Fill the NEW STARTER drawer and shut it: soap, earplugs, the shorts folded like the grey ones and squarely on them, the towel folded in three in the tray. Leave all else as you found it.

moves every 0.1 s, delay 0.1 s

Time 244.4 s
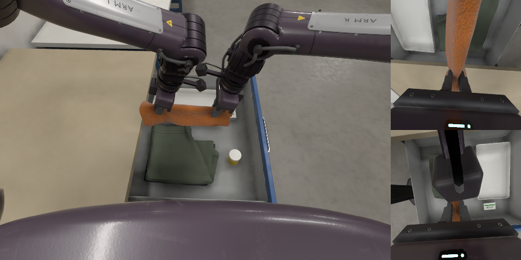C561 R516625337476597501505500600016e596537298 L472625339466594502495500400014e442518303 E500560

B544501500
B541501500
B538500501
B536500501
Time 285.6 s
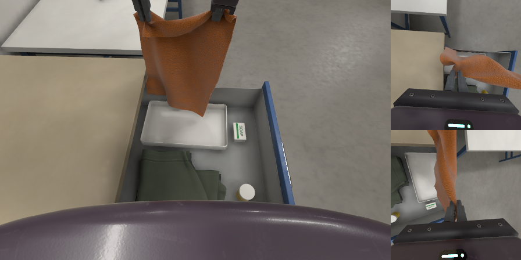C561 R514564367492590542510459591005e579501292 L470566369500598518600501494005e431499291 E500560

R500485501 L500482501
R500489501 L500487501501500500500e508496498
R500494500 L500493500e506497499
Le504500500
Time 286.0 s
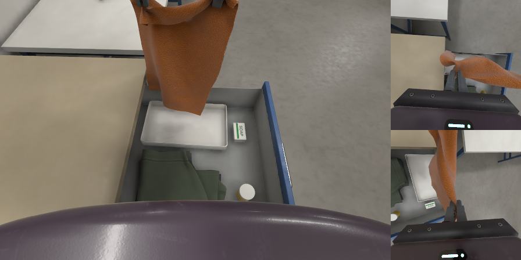C561 R514557368492590542510458590005e576498289 L470559371500598521600501494005e434496289 E500560

hold
hold
hold
hold
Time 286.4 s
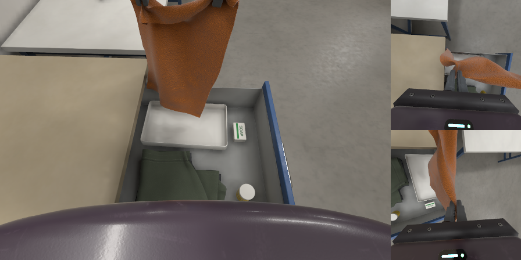C561 R514557368492590542510459590005e576497289 L470559370500598521600501494005e434495289 E500560

hold
hold
hold
hold
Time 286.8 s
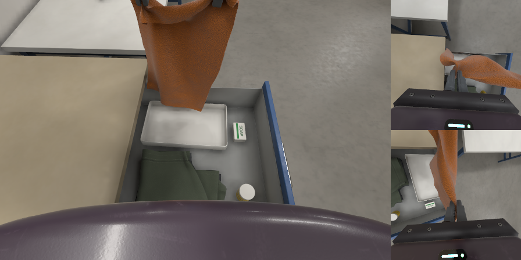C561 R514557368492590542510458590005e576497289 L470559370500598521600501494005e434495289 E500560

hold
hold
hold
hold
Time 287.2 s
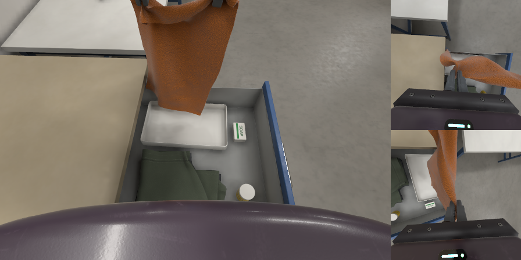C561 R514557368492590542510458590005e576497289 L470559370500598521600501494005e434495289 E500560

hold
hold
hold
hold
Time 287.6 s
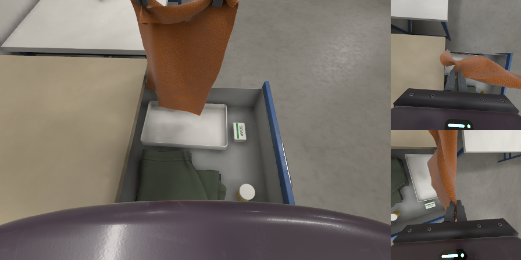C561 R514557368492590542510458590005e576497289 L470559370500598521600501494005e434495289 E500560

hold
hold
hold
hold
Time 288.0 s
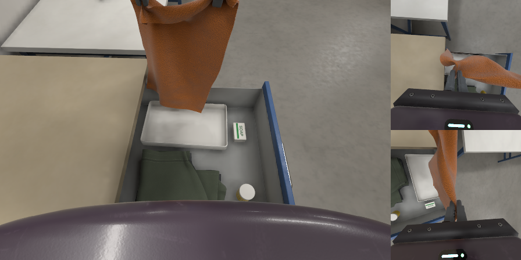C561 R514557368492590542510458590005e576497289 L470559370500598521600501494005e434495289 E500560

hold
hold
hold
hold
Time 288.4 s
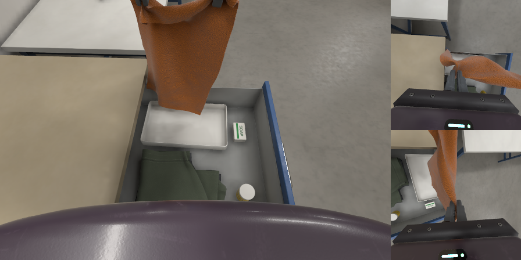C561 R514557368492590542510458590005e576497289 L470559370500598521600501494005e434495289 E500560

hold
hold
hold
hold
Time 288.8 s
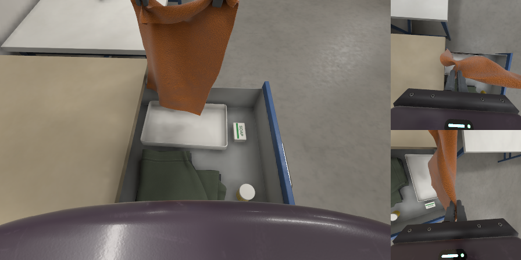C561 R514557368492590542510458590005e576497289 L470559370500598521600501494005e434495289 E500560

hold
hold
hold
hold
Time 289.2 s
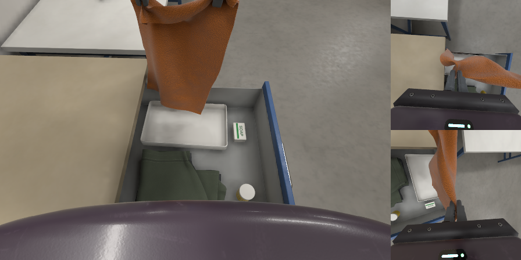C561 R514557368492590542510458590005e576497289 L470559370500598521600501494005e434495289 E500560

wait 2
R500498499
R500495499e497497502 L500495499e502498503
R500490498e497491502 L500489499e502492503
R500484498e497485502 L500484498e502486502
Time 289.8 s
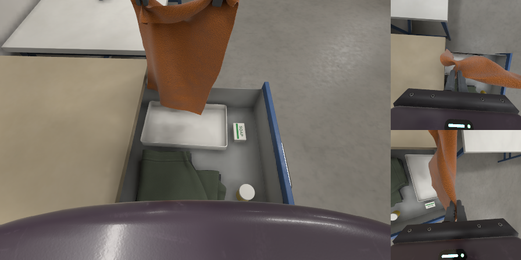C561 R514557368492590542510459590005e576498289 L470559371500598521600501494005e434496289 E500560

R501479498e497482502 L500479497e503482502
R500474498e496479501 L500474498e505480501
R500474498e496480501 L500475499e505480502
R500477498e496481502 L500477498e504481502
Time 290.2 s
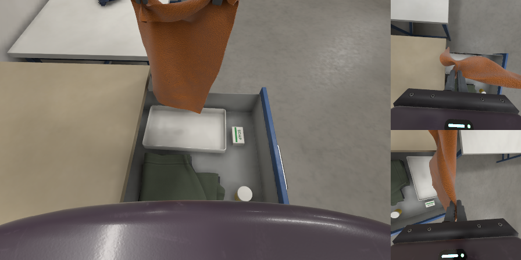C561 R514556368492590542510458590005e576498289 L470558370500598521600501494005e434496288 E500560

R500479499e497481502 L500478498e503482502
R500479499e497481502 L500479499e503482503
R500478499e497481502 L500479499e503481503
R500479498e497481502 L500479498e503481502
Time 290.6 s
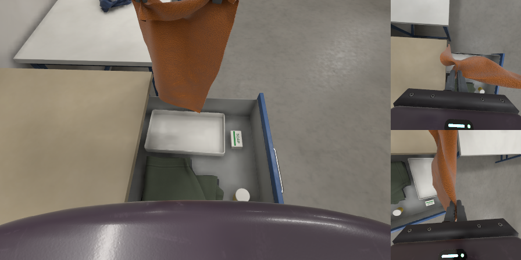C561 R514555368492590542510459590005e576498289 L470557370500598521600501494005e435496288 E500560

R500481498e498482503 L500480498e502482502
R501479498e497481503 L500479498e502482503
R501478498e497480502 L500478498e503481503
R500478499e497480502 L500479498e503481502
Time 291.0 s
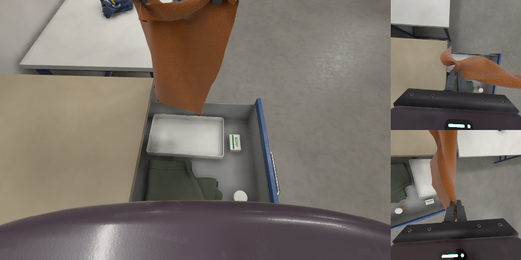C561 R514556368492590542510459590005e576498289 L470557370500598521600501494005e435496288 E500560

R500480499e497481503 L500480498e503482503
R500480498e497481503 L500480498e503482503
R500481498e498482503 L500481498e502482503
R500483498e498483503 L500484498e501483503
